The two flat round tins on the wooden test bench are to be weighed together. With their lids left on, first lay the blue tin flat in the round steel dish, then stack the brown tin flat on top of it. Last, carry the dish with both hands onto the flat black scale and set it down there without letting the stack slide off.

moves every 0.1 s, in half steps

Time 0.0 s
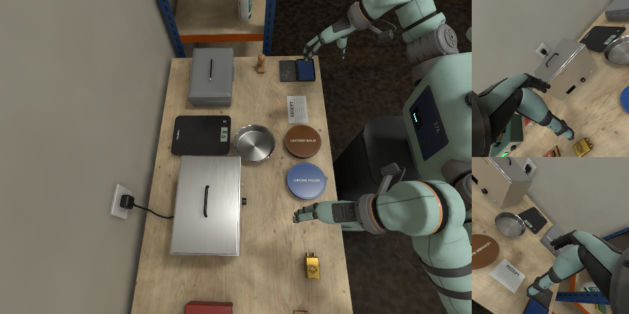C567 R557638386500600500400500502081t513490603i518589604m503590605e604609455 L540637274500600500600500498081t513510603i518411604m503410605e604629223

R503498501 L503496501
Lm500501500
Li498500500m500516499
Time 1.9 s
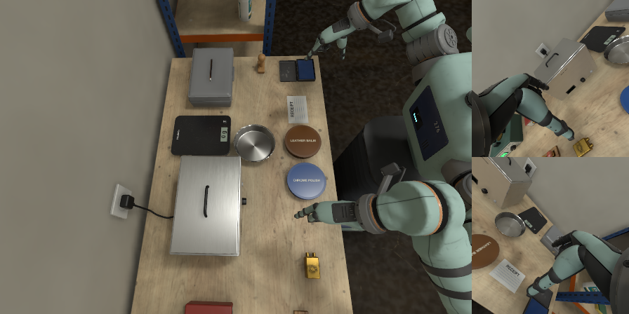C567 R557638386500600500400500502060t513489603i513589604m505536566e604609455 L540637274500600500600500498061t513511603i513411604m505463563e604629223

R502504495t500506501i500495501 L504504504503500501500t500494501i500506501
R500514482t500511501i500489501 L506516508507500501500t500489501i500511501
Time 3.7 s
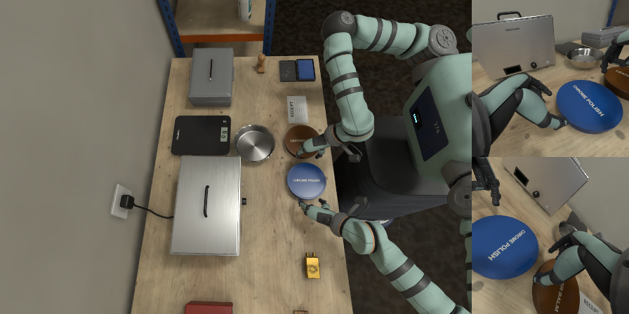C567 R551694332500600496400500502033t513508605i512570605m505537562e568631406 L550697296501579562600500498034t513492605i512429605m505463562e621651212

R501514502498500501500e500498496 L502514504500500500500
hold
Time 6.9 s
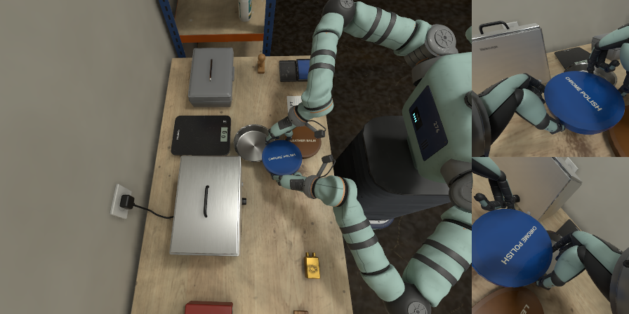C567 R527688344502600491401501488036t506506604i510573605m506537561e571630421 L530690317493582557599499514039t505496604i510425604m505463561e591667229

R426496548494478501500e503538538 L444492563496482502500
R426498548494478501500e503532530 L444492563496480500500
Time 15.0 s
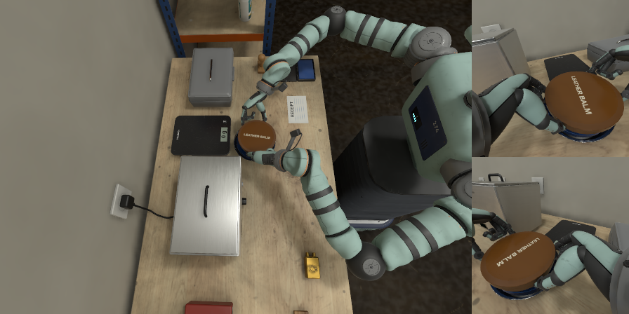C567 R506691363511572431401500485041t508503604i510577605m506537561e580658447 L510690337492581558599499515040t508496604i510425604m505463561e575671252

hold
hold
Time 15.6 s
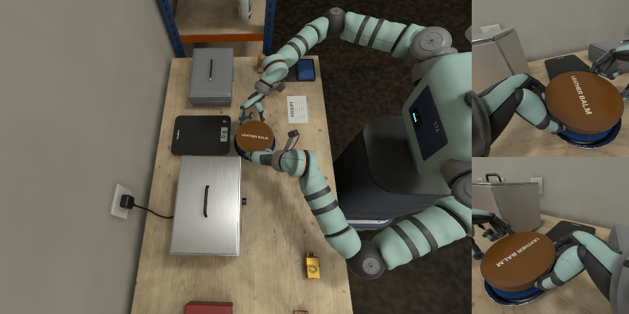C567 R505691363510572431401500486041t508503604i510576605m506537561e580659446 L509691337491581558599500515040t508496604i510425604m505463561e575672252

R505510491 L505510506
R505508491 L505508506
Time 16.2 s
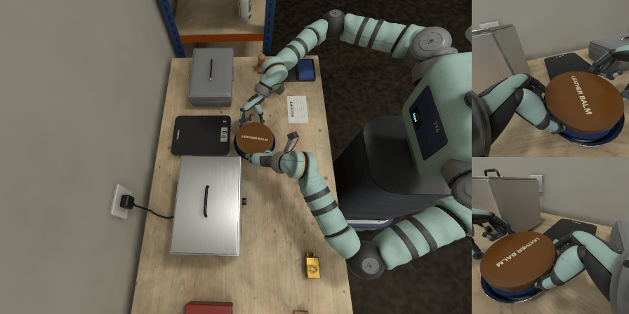C567 R505694363510572431401500486041t508503604i510576605m506537561e580660446 L509694337491581558599500515040t508496604i510425604m505463561e575674252

R504498507t504503500 L507498492
R502498521t504501500i502499500 L509498478t505499501i502502501
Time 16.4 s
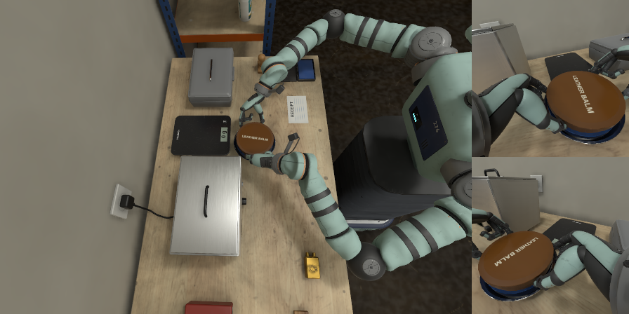C567 R505694364510572431401500485039t511504604i512574605m506537561e580660446 L510694335491581558599500515038t511496604i512426605m505463561e576674252

R498496528t503498500i501502500m500500501 L507498470t503500501i501499501m500500501
R499496530502502504500t501496500i500504500 L507498470497500504500t501502500
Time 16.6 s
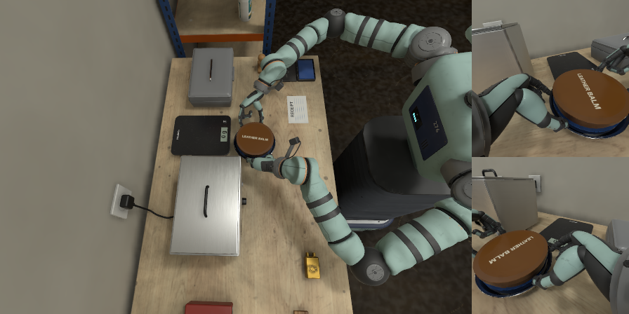C567 R505694367510572431401499485040t512503604i512576605m506537561e581661447 L510694332491581558599500515039t512496605i512425605m505463561e577674249

R503502523508506507500 L506502477489496510500
R505508515512510510500t500498500 L505506487481492516500
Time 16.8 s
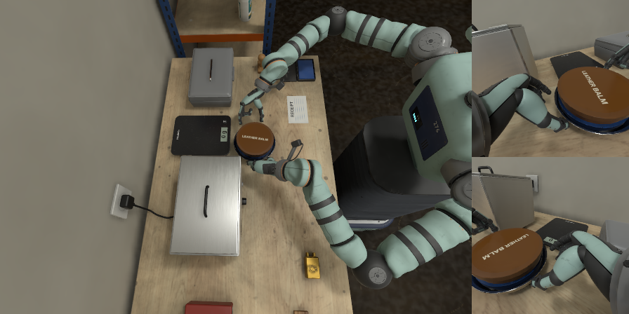C567 R505695370505575434401497488043t513501604i512578605m506537562e582660449 L510695330486583553598506517040t512497605i512424605m505463562e578674247

R508510507515512513500 L504510494474490520500
R510512502517512516500 L504512498473488522500
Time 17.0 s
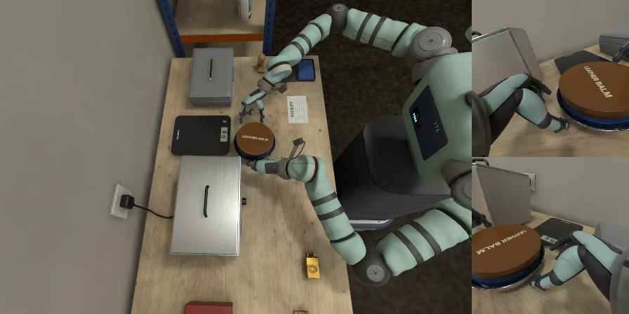C567 R505697371498579438401492492044t513501604i512578605m506537562e583658450 L510697329477587544597515520041t512497604i512424605m505463562e578675248

R511514499517512516500 L504512503473488522500e489510523
R512514496516514514500 L503514505473488522500e487510529
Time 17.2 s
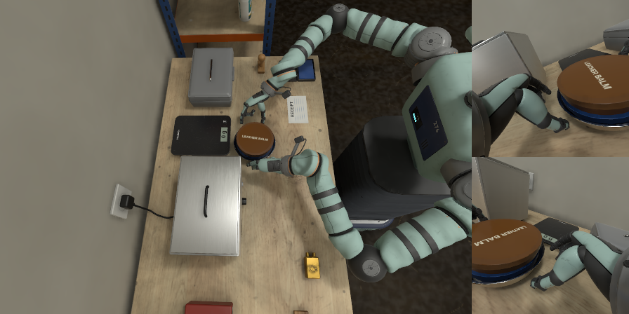C567 R506699371491582444401486497044t513500604i512578605m506537562e584659451 L510698329468589534594526522041t512497604i512424606m505463562e577676250

R508510494515512513500 L503512505477490520500
R506506495512508512500 L503508505481492516500
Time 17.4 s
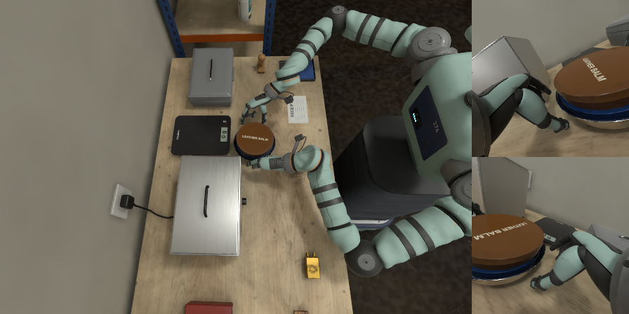C567 R506700370484584449402482500044t513500604i512578605m506537562e583660450 L510700329460588525591534523041t512497604i512424606m505463562e576677253

R505502497506506508500 L504504503
R504498498
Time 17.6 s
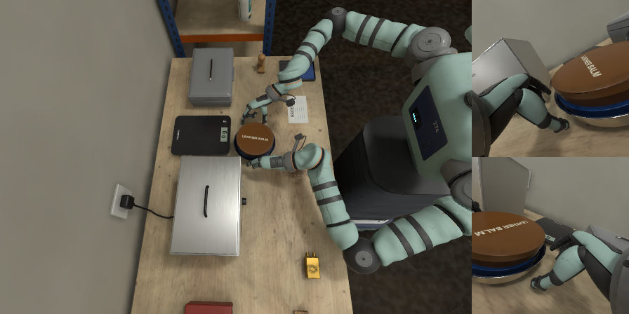C567 R506701370481585450402479502044t513500604i512578605m506537562e584661450 L510700330458588522590537523041t512497604i512424606m505463562e576678255

R504496498500500500500 L502496499498500501500
L502496499
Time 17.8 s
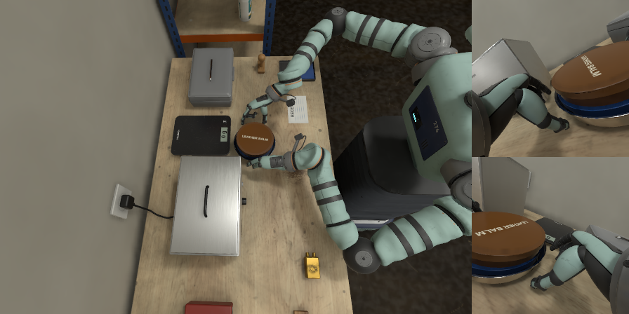C567 R507701370482585450402480501044t513500604i512578605m506537562e584661450 L510700329458588521590537523041t512497604i512424606m505463562e576678255

R502496499
hold
L503498501e489464496
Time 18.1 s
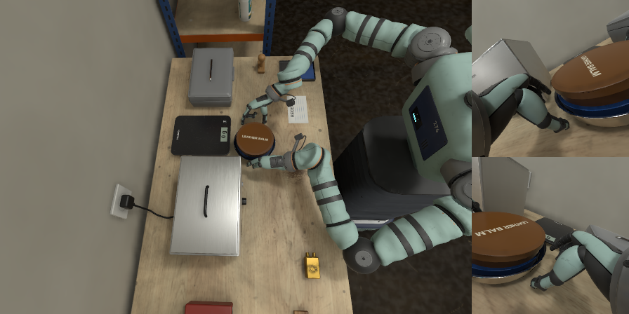C567 R506701370482585450402480501044t513500604i512578605m506537562e584661450 L510700329458588521590537523041t512497604i512424606m505463562e576678255

Le480430492
Le479418495
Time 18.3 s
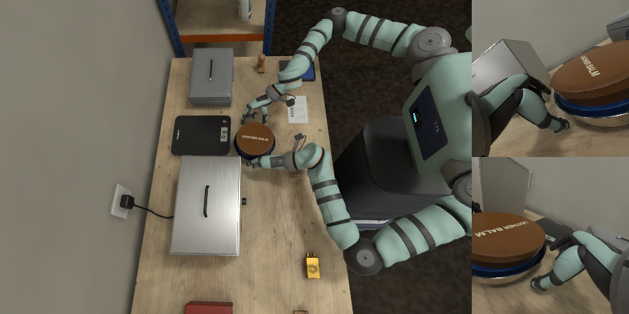C567 R506701370482585450402480501044t513500604i512578605m506537562e584661450 L510701330458588521590538523041t512497604i512424606m505463562e574671254

Le480418501
Le484420508
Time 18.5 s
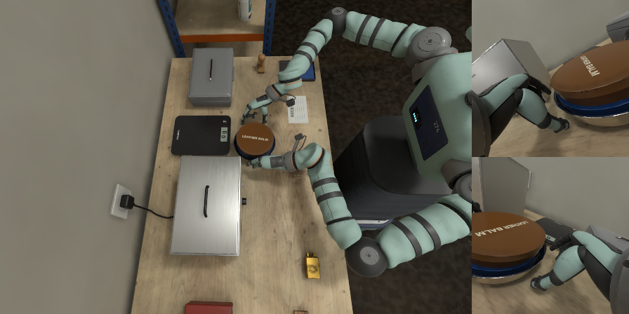C567 R506701370482585450402480501044t513500604i512578605m506537562e584661450 L510701330458588521590538523041t512497604i512424606m505463562e572662254

Le487422513
Le491442513
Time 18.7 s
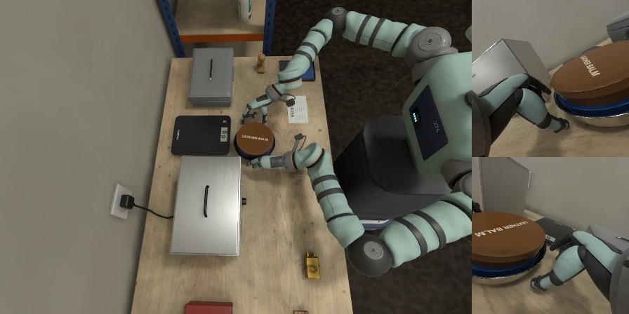C567 R506701370482585450402480501044t513500604i512578605m506537562e584661450 L510701330458588522590538523041t512497604i512424606m505463562e570653255

hold
hold
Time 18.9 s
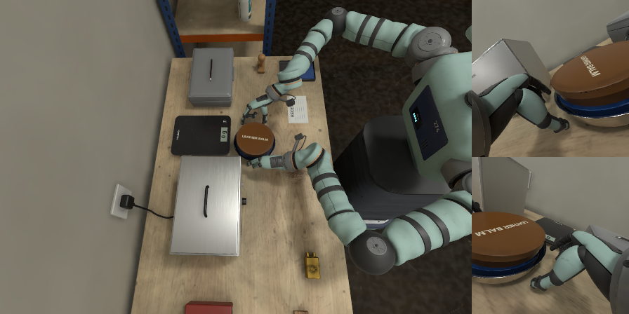C567 R506701370482585450402480501044t513500604i512578605m506537562e584661450 L510701330458588521590537523041t512497604i512424606m505463562e570650256

L502496499
hold
hold
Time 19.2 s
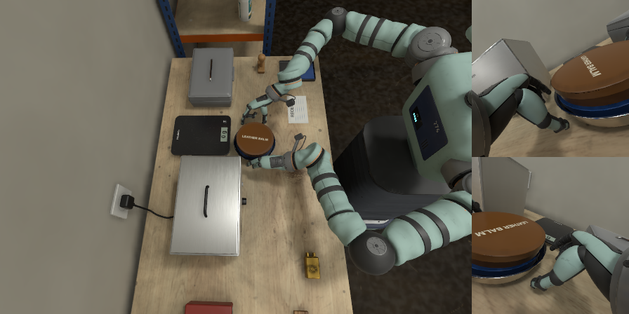C567 R506701370482585450402480501044t513500604i512578605m506537562e584661450 L510701330458588521590537523041t512497604i512424606m505463562e570650256

L504494498
R502494499e493498499 Le497504499
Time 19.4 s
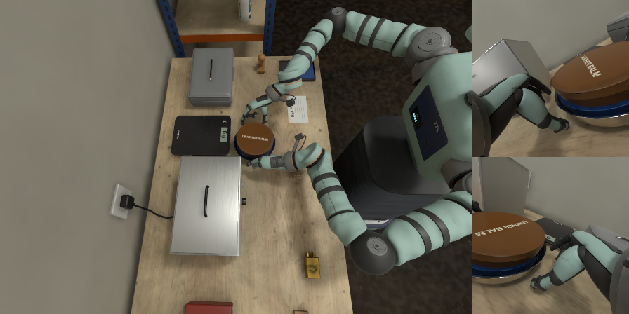C567 R506701370482585450402480501044t513500604i512578605m506537562e584661450 L510700329458588521590537523041t512497604i512424606m505463562e570650256

Re492502502 Le495508498
Re491512504 L500496500e491514495
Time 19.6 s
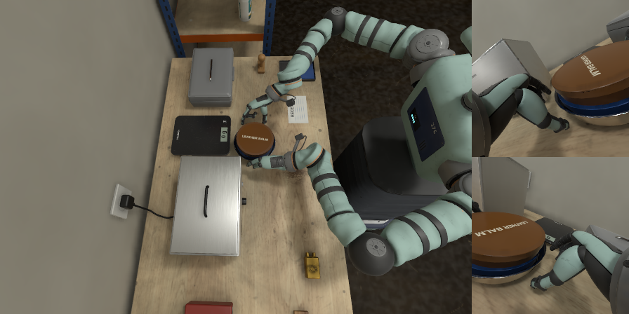C567 R506701370482585450402480501044t513500604i512578605m506537562e583661451 L510700329458588521590537523041t512497604i512424606m505463562e569651256

R502494499e490514507 L500492500e491516495
Re490516507 Le490518494
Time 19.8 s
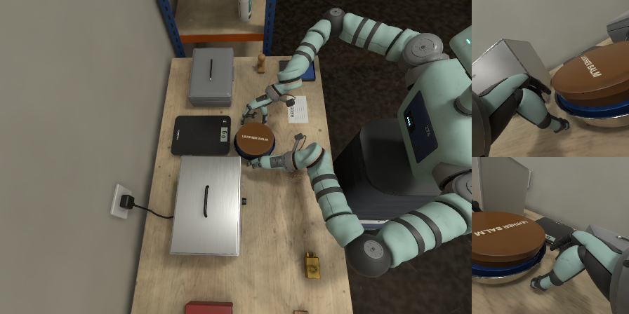C567 R506701370482585450402480501044t513500604i512578605m506537562e582663452 L510700329458588521590537523041t512497604i512424606m505463562e568653255

R504490498e488516508 Le490518494
Re488520508 Le488522493
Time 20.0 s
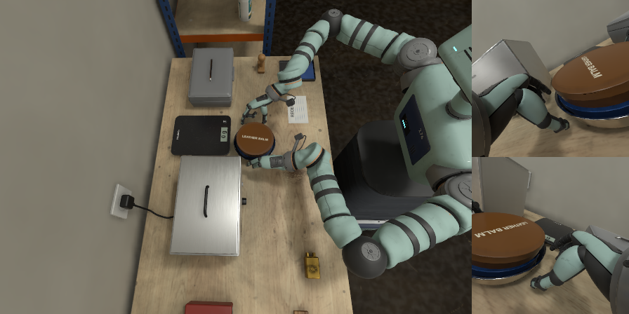C567 R506700370482585450402480501044t513500604i512578605m506537562e581665453 L510700329458588521590537523041t512497604i512424606m505463562e567654254

Re486522507 Le488524493
Re486522507 Le486524494
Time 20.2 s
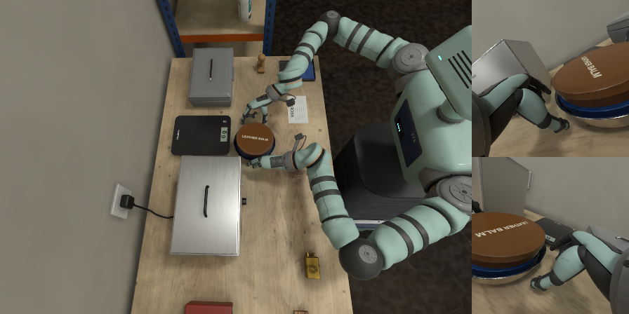C567 R506700370482585450402480501044t513500604i512578605m506537562e580667454 L510700329458588522590537522041t512497604i512424606m505463562e566657253

Re486524507 Le486526494
R502496499e485526505 Le487526495
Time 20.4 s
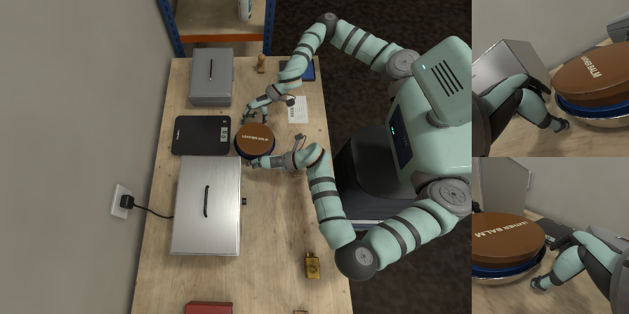C567 R506701370482585450402480501044t513500604i512578605m506537562e578670455 L510700329458588521590537522041t512497604i512424606m505463562e564660252

Re487524504 L503496501e487526497
Re488522504 Le487524497
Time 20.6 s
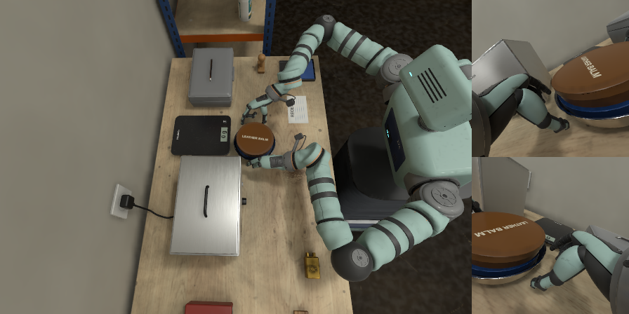C567 R506700370482585450402480501044t513500604i512578605m506537562e577672455 L510700330458588521590537522041t512497604i512424606m505463562e563662252

R504496498e487520502 Le490520498
R502500499e489520501 L504498498e492518497
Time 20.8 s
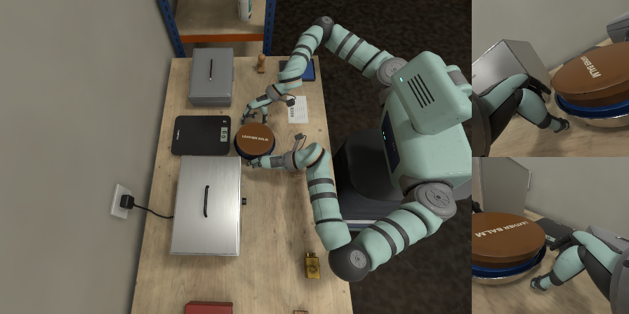C567 R506701370482585450402480501044t513500604i512578605m506537562e576674456 L510700330458588521590537522041t512497604i512424606m505463562e562664252

Re491514500 L502498499e493514499
R502498499 L502500499e496510500
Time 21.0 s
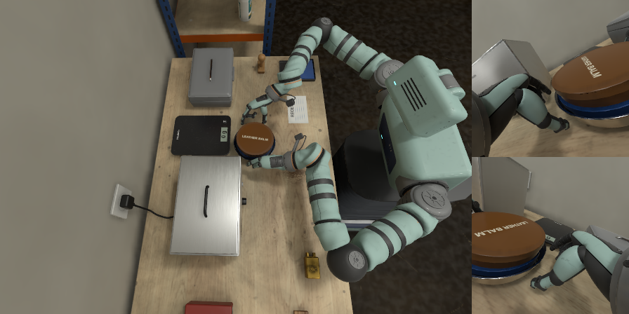C567 R506701370482585450402480501044t513500604i512578605m506537562e575675456 L510700329458588521590537522041t512497604i512424606m505463562e561666251

hold
hold
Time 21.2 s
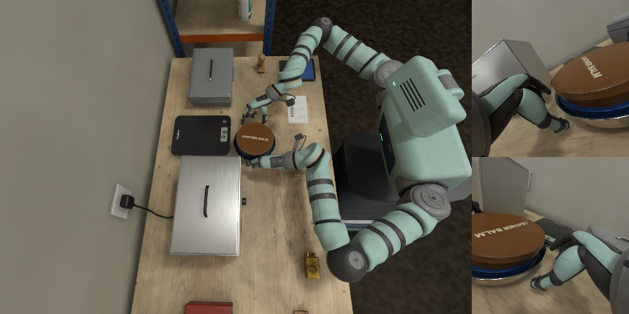C567 R506700370482585450402480501044t513500604i512578605m506537562e575675456 L510700329458588521590537522041t512497604i512424606m505463562e561666251

hold
R502500499
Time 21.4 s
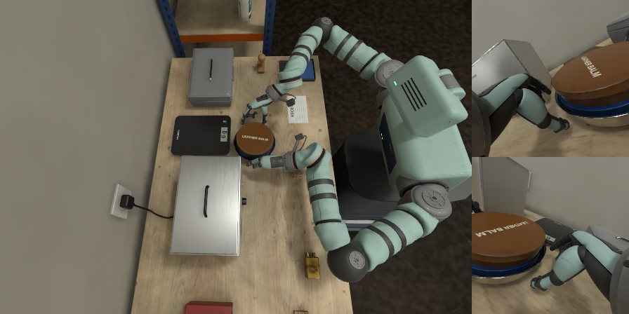C567 R506701370482585450402480501044t513500604i512578605m506537562e575675456 L510700329458588521590537522041t512497604i512424606m505463562e561666251

hold
Rt500504500i500497500 Lt500496500i500503500
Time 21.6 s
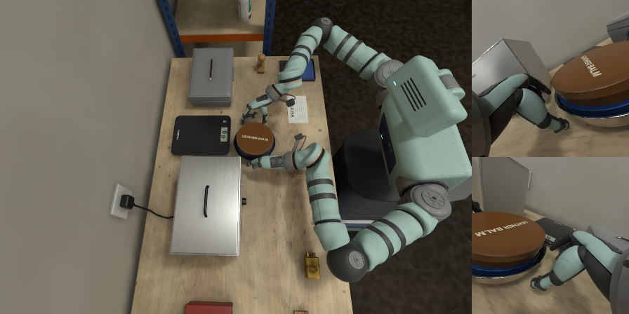C567 R506701370482585450402480501044t513501604i512578605m506537562e575675456 L510700329458588521590537523041t512497604i512424606m505463562e561666251

R503502496t500505500i500491500 L502500504502500499500t500495500i500504500
R501504493t500505500i500491500 L501502506
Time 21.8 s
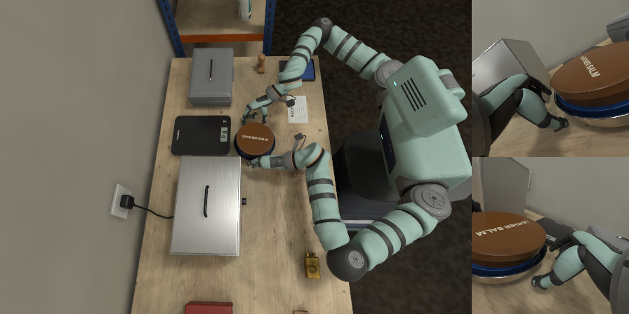C567 R506701370482585450402480501040t513503604i512575605m506537562e575676456 L510701330458588522590537523037t512495604i512427606m505463562e561666251

R500502491t500505500i500496500 L502504508t500496500i500504500
R502500490t500504500i500497500 L502502508t500497500i500504500
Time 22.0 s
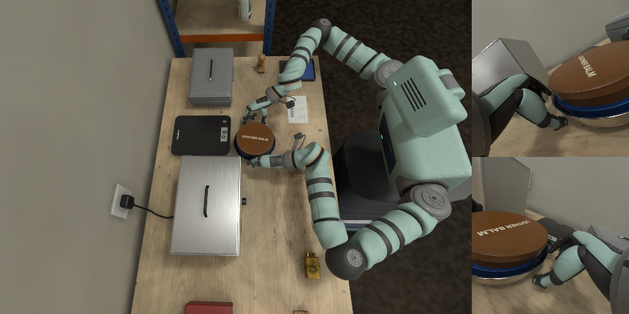C567 R506702369482585450402480501035t513506604i512570605m506537562e575676455 L510701331459588522590537523034t513493604i512428606m505463562e561666252

R505500491t500504500 L502500508t500501500i501500500
R504500489500502500500t500500501i501500500 L501498511500498500500t500499500i500501500
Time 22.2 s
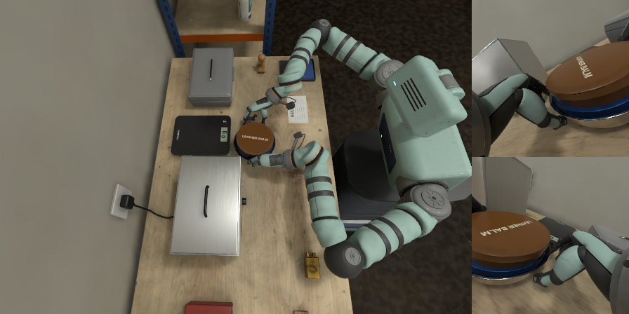C567 R506702368482585450402480502032t513508604i512568605m506537562e574676455 L509702332459588522590537523033t512492604i513430606m505463562e560667253

R504498485501506497500t500501500i500498500 L501498515501494497500t500498500i500501500
R503498483501510497500t500502500i500499500 L502498517501490497500t500499500
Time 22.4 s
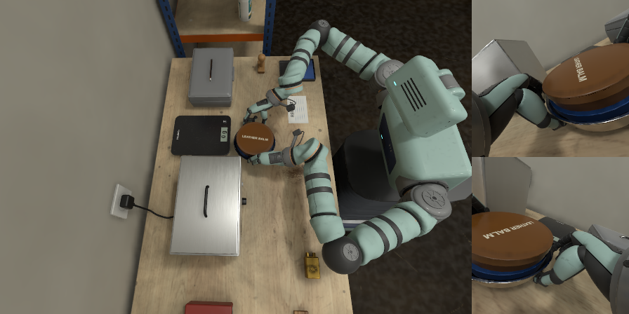C567 R506702367481585451402481503032t512508605i512569605m506537562e573676454 L509702333459589521590536525032t511491604i512430605m505463562e559666255

R503496483501510497500t501501500 L501496515501488497500m500500499
R504492485499508498500m500500499 L503492514501490497500
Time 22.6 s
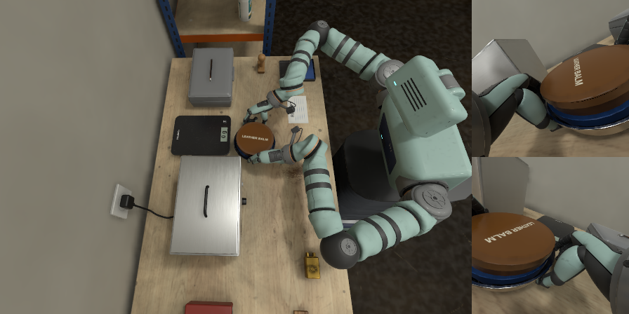C567 R506702366480586452402482508033t507508604i511570605m506537562e571675452 L509702334459589519589534530033t506491604i511429605m505463562e558666258

R505486487499504498500 L502484513
R505476488 L503476510
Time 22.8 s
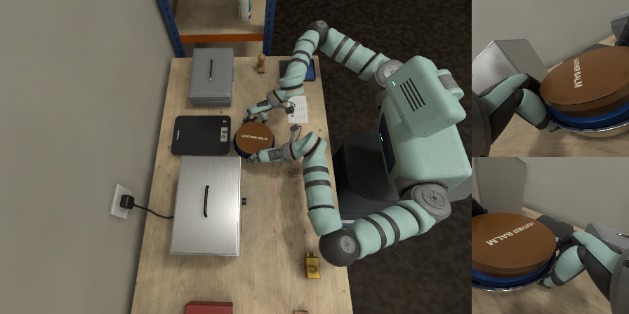C567 R506701365481586452402483510032t505509604i510572605m506537561e571674451 L509700335459589519589534531033t504491604i510428605m505463561e558665260

R508464489 L505466506
R508460489 L505460506
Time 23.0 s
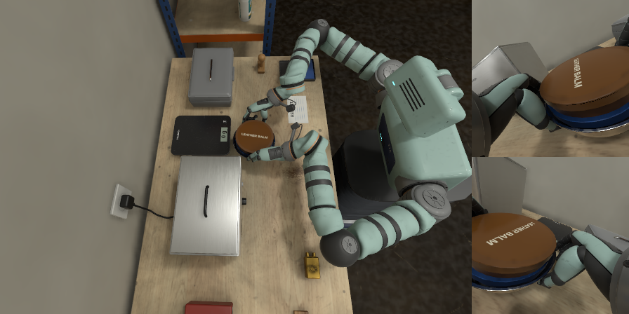C567 R506697365480586452402483510032t505509604i510572605m506537561e571673451 L509697335459589519589534531033t504491604i510428605m505463561e558663259

R506464490 L505464506
R504472489 L504472507
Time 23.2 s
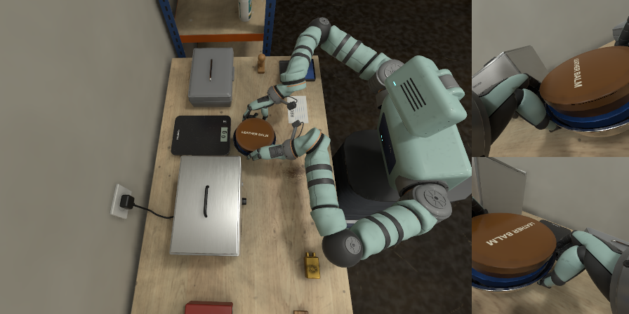C567 R507695365480586452402483510032t505509604i510572605m506537561e571671451 L509694335459589519589534531033t504491604i510428605m505463561e559661259

R504484489 L504482507
hold
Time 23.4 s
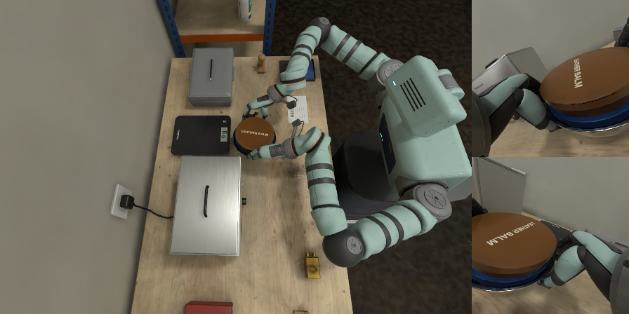C567 R506694365480586452402483510033t505509604i510572605m506537561e571670451 L509693335459589519589534531033t504491604i510428605m505463561e559661259

R506492490 L504494507
hold
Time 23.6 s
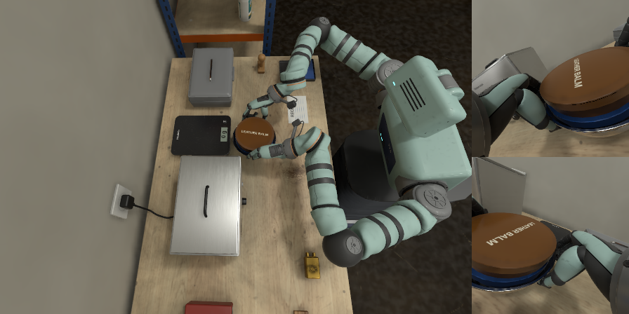C567 R506693365480586452402483510033t505509604i510572605m506537561e571670451 L509693335459589519589534531033t504491604i510428605m505463561e559661259

R503494492 L502494508
R492494493 L489494510
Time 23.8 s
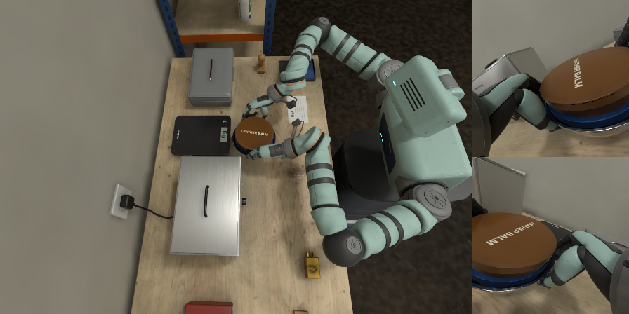C567 R506693365480586452402483510033t505509604i510572605m506537561e571670451 L509693335459589519589534531033t504491604i510428605m505463561e559661260

R476494496 L473496513
R454496503 L453496519
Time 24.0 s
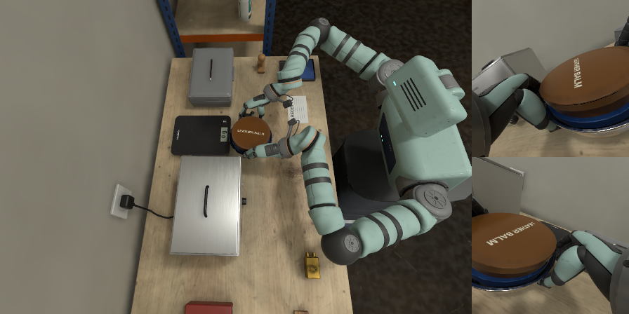C567 R502693366481586452402483510033t505509604i510572605m506537561e570671450 L504693336459589519589534531033t504491604i510428605m505463561e558662261

R436496507 L436496523
R427494510 L424494527
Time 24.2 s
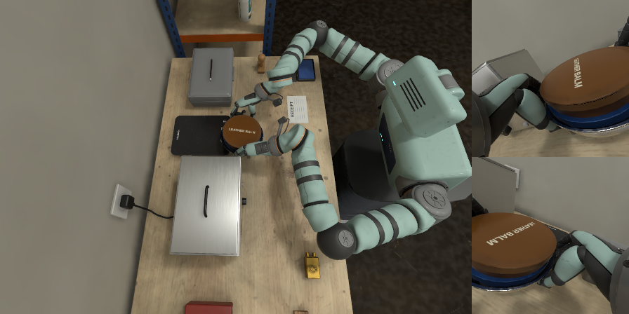C567 R493694368481586452402484510033t505509604i510572605m506537561e569672448 L496693338460590518589534531033t504492604i510428605m505463561e556664263

R421492512 L420494528
R419492511 L418494527e483516555
